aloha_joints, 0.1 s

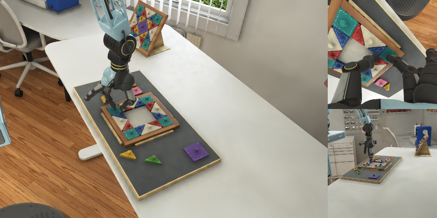R joints 5 35 12 127 -11 20 -114, 551 63 85, -3 5 -100, -63 77 6, 19, tips 0 -23 176, 30 117 163, 0 20 179, -30 117 164. Torso joints 622. Base. Camera 229 -751 822, 42 63 -65, 87 -49 8
[0.079, 0.618, 0.206, 2.224, -0.196, 0.343, -1.982, 0.12, 0.000, -0.023, 0.176, 0.030, 0.117, 0.163, 0.000, 0.020, 0.179, -0.030, 0.117, 0.164, 0.622, 0.000, 0.000, 0.000]

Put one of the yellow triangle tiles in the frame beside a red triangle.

[-0.011, 0.613, 0.211, 2.218, -0.187, 0.350, -1.907, 0.13, 0.000, -0.023, 0.176, 0.030, 0.124, 0.158, 0.000, 0.020, 0.179, -0.030, 0.123, 0.158, 0.622, 0.000, 0.000, 0.000]
